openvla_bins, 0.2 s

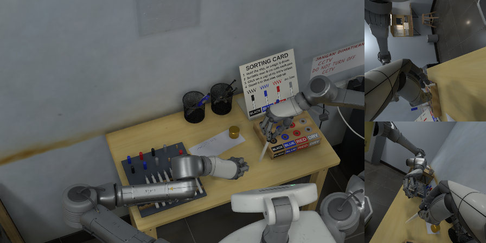R 302 45 1803, -22 70 68, -97 -5 -26, 2, tips 17 40 133, 26 58 135, 7 58 135, -11 45 61. L 182 146 1825, 40 -20 90, -90 -26 34, 19, tips 16 -33 134, 25 -68 135, 6 -68 135, -11 -43 71. Base. Camera 1602, -3 -63 -77

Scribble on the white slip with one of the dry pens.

121 106 116 142 165 119 1 128 128 128 128 128 128 128 128 128 128 129 127 88 131 120 82 120 104 46 128 128 128 128 128 128 128 128 128 128 128 128 128 128 128
